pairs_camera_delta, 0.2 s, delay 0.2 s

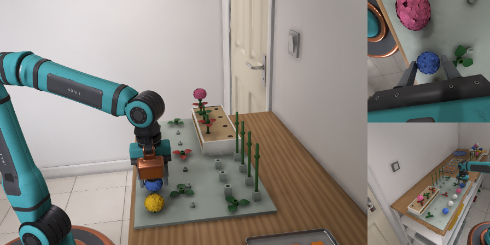R -86 170 1037, 7 92 39, 99 -10 6, 58. Camera 595, -7 -92 -39

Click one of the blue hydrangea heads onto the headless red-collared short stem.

position x=+0 y=+8 z=+4 rotation rx=-0.1 ry=+0.1 rz=-0.2
